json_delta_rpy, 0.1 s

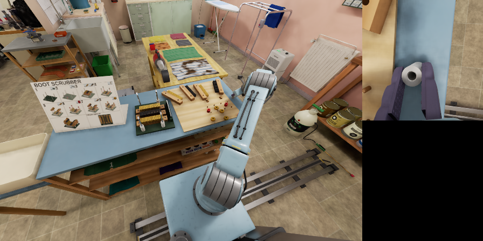R 595 -477 38, 53 14 -84, 26 -97 0, 22. Base. Head -19 52. Camera 12 160 665, 59 -20 -78, -32 -95 0

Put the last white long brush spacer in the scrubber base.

{"arm": {"position": {"x": 1.2, "y": 8.0, "z": 9.2}, "grip": 0.00}}
